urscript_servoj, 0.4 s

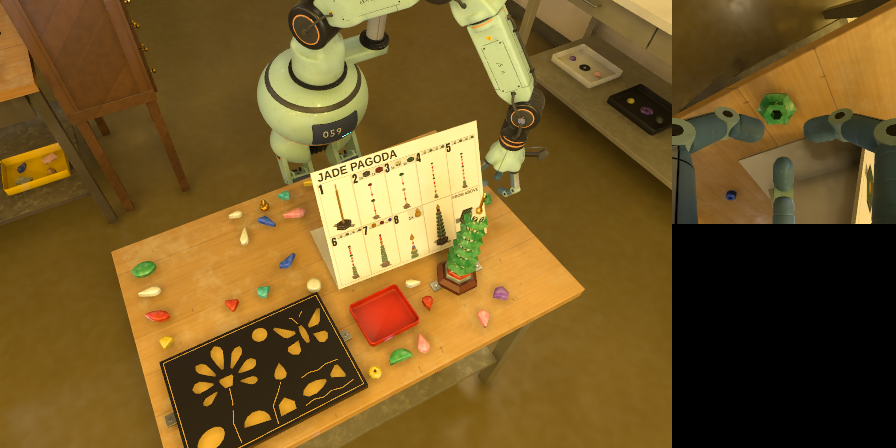R joints -31 45 93 -10 38 96, 442 271 68, -1 -5 -100, 55 -84 4, 35, tips 0 -26 132, 22 13 133, -22 12 133. Torso joints 270. Base. Camera 1027 -472 1029, -55 26 -79, 45 89 -2
servoj([-0.5385, 0.7807, 1.6149, -0.1806, 0.6636, 1.6709])
rq_move(192)
set_thumb([0.000, -0.026, 0.132])
set_index([0.022, 0.013, 0.133])
set_middle([-0.022, 0.012, 0.133])
set_torso([0.270])
set_base([0.000, 0.000, 0.0000])

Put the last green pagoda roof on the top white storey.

servoj([-0.5429, 0.7907, 1.6264, -0.1840, 0.6445, 1.6800])
set_thumb([0.000, -0.025, 0.132])
